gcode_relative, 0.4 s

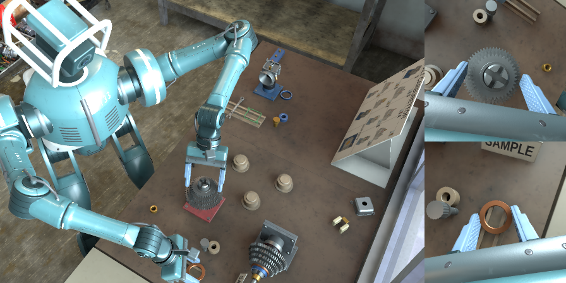R 614 85 24, 26 44 -86, 87 -50 1, 50. L 432 215 111, 38 -32 -87, -64 -77 0, 84. Base. Camera 1018 -89 1172, -53 30 -79, 49 87 0

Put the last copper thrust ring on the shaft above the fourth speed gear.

T1 G91 G1 X0.0 Y0.0 Z0.0 A0.0 B0.0 C0.0 S44.7
T2 G91 G1 X2.5 Y4.1 Z36.7 A0.5 B0.3 C12.9 S84.4
